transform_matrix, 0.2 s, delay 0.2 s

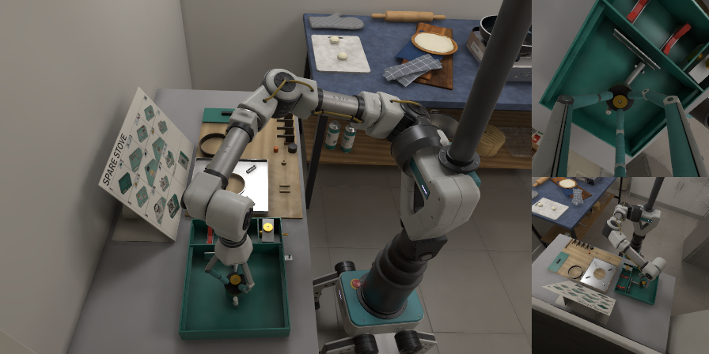R 570 128 88, 0 0 -100, -100 -8 0, 33, tips 0 -23 199, 20 11 199, -20 11 199. Base. Camera 563 550 963, -9 -66 -75, -100 9 4
matrix: 0.083 -0.997 -0.001 0.570 -0.997 -0.083 0.001 0.128 -0.001 0.001 -1.000 0.088; gripper: 0.033; thumb: 0.000 -0.023 0.199; index: 0.020 0.011 0.199; middle: -0.020 0.011 0.199
base: 0.000 0.000 0.000

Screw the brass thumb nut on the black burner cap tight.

matrix: 0.941 -0.339 0.003 0.571 -0.339 -0.941 0.007 0.128 0.000 -0.007 -1.000 0.088; gripper: 0.034; middle: -0.021 0.011 0.199
